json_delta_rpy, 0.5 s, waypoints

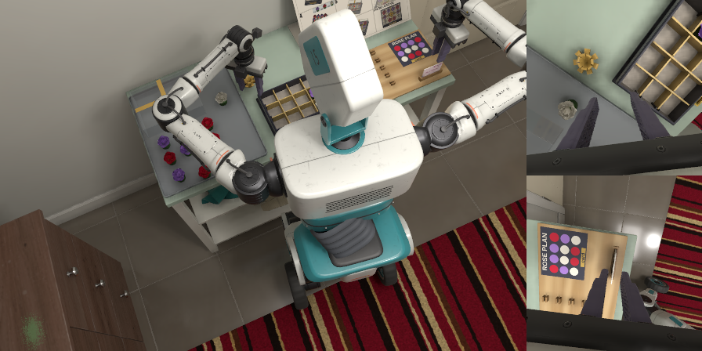R 413 -447 127, 0 1 -100, -99 -15 0, 22. L 494 171 103, 0 0 -100, -59 -81 0, 56. Base. Camera -426 207 1461, 40 0 -92, -24 -96 -11

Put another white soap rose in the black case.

{"right": {"position": {"x": 0.1, "y": 0.0, "z": 0.3}}, "left": {"position": {"x": 45.9, "y": 107.0, "z": -21.7}, "rotation": {"roll": 0.3, "pitch": -0.1, "yaw": 0.1}}}
